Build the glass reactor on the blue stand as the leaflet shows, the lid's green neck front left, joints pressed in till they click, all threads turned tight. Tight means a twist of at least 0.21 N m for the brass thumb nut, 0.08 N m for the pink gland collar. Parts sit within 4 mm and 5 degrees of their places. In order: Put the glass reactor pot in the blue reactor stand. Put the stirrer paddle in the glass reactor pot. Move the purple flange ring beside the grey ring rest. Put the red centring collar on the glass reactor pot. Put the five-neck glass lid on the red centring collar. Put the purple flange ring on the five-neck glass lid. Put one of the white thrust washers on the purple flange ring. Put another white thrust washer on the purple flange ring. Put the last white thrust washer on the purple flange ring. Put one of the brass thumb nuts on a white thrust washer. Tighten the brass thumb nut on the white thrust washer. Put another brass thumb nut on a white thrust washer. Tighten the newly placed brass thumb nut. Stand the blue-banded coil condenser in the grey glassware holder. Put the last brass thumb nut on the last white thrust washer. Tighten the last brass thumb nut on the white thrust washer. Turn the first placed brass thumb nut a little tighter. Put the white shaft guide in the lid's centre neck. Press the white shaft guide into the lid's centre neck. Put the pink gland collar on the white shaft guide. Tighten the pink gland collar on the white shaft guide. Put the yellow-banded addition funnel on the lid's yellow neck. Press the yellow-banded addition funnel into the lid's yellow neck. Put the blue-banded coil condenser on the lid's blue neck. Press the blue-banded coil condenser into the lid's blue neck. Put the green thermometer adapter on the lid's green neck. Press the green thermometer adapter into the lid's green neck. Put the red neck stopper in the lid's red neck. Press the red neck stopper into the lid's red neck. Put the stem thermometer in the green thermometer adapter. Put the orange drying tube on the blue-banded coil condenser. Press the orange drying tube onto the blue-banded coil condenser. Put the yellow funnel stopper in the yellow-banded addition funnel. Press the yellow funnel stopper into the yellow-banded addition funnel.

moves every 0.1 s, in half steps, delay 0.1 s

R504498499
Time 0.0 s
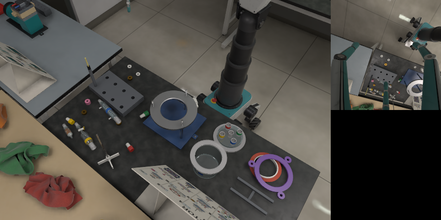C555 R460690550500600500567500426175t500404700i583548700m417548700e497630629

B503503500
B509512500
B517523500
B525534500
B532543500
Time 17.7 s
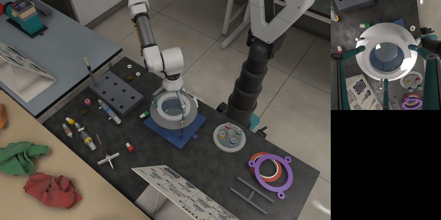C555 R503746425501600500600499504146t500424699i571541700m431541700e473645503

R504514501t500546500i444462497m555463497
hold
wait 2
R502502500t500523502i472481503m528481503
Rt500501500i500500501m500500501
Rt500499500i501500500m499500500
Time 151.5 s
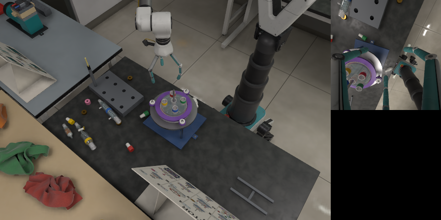C555 R488733466500600500568500574115t500437699i556532699m444532699e489639554

R364528601500398502500t500512500i489494500m510494500
R371552596500404502500t500512500i489494500m510494500
R380576591500408502500t500512500i490494500m510494500
R391598583500416502500t500512500i490494500m510494500
R400612578500422502500t500512500i490494500m510494500
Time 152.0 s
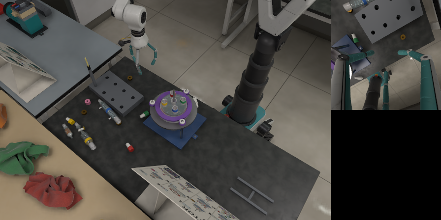C555 R462742485501600500508500600076t500457699i539522699m461523699e493642564

R412612569499432502500t500512500i490494500m510494500e496534484
R426602559499442502500t500512500i490494500m510494500
R443580545499456502500t500505500i490494500m510494500
R462560530499470502500t500505500i496498500m504497500
R482544517i497498500m504497500
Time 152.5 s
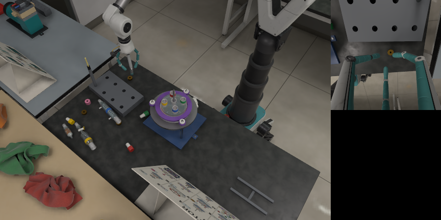C555 R446763497501600500468500595041t500473699i523513699m476514699e492648561

R492534508500492502500t500509498i491495497m509495497
R500522502t500501500i498499500m502499500
hold
Rt500496501
hold
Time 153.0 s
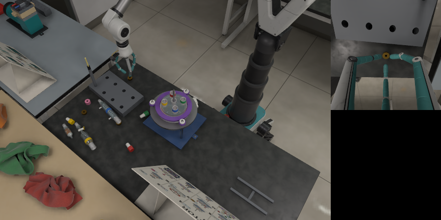C555 R444769499500600500463500593034t500477699i520512699m480512699e492650559

hold
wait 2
R504508499
R504522499
R504538499
R502546500
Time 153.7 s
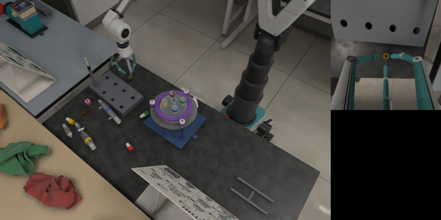C555 R444771499500600500463500593035t500475699i521512699m479512699e492651558

R504544499
R502534501
R504520501
R504508499499500502500
hold
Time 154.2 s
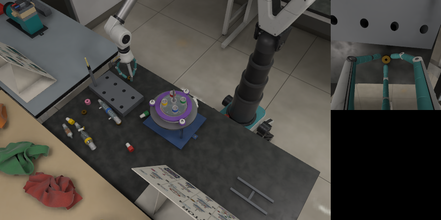C555 R444778499500600500463500593035t500475699i521512699m479512699e492655556

R502498500
hold
hold
Rt500503500i498499500m502499500
Rt500505500i496498500m504498500
hold
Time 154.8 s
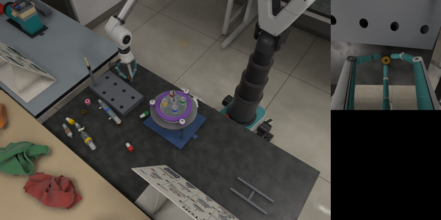C555 R444779499500600499463500593033t500477699i520511699m480512699e492655556

Rt500505500i496498500m504498500
Rt500505500i496498500m504498500
Rt500505500i496497500m501500500
Rt500503499i496497499m505497499
Rt500508497i489493496m512493496
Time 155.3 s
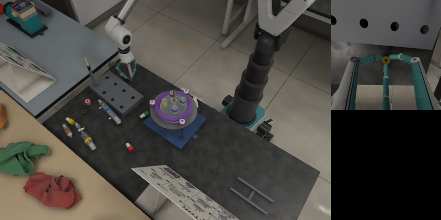C555 R444779499500600499463500593025t500483700i516510700m483510700e492655556

Rt500513494i482489492m519488492
Rt500514495i481489492m519489492
hold
hold
R504486499
R504476499
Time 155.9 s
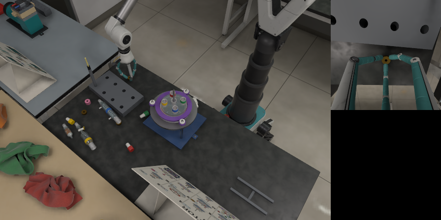C555 R444779499500600500463500593022t500484698i515509699m484509699e492655556

R504464499500498500500
R508460498500496500500
R520458489500482500500
R535460477502464500500
R561454456502438500500
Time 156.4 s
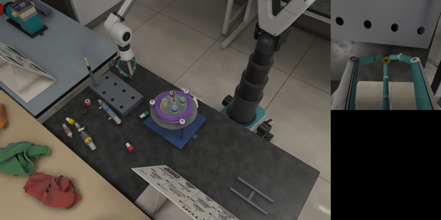C555 R445773498499600499458500591022t500484698i515509699m484509699e492652559

R582448441502414500500
R601440426500394500500e496474499
R614434418500382500500
R621432415502374500500
R623430412502372500500
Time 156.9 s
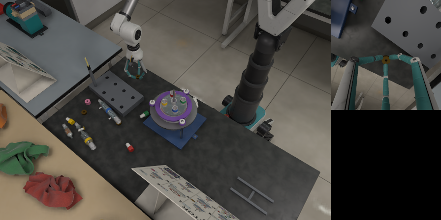C555 R462762485499600500413500548022t500484698i515509699m484509699e491647558

R623430412501370498500
R623430412501370498500e483478457
R624430412501370498500
R623430412500370500500m520490492
R623430412500370500500
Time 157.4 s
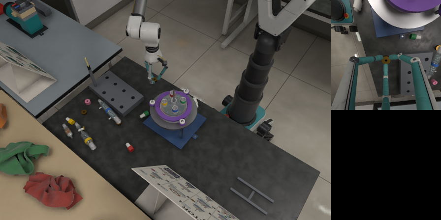C555 R486749468500600500407500463022t500484698i515509699m484509699e488643549

R623432414502372500500
R621434415501374498500e484476411
R616434418501378498500
R604442427501390498500
R588452439500408500500
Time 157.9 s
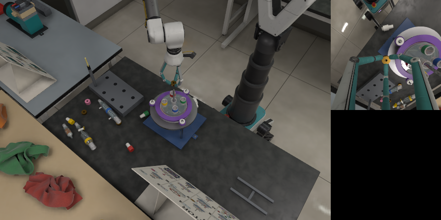C555 R509736451500600500468500405022t500484698i515509699m485509699e485638530

R564470458500434500500
R543486473500458500500
R523502486500478498500
R513514493
R506514499
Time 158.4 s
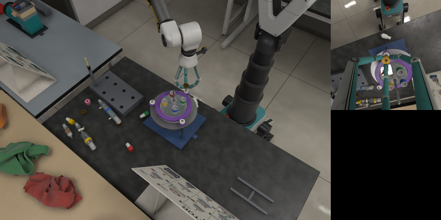C555 R519732444500600500506500400022t500484698i515509699m485509699e485638522

R504510499
hold
hold
Rt500512496i481490492m519489492
hold
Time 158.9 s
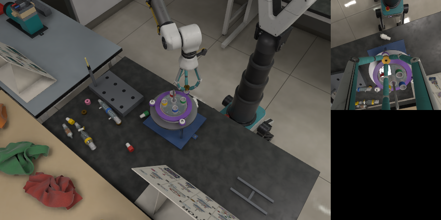C555 R519734443501600500506500400022t500484698i515509699m485509699e485639522

hold
R502500501
R501504504
R501510504
R501514504500498502500
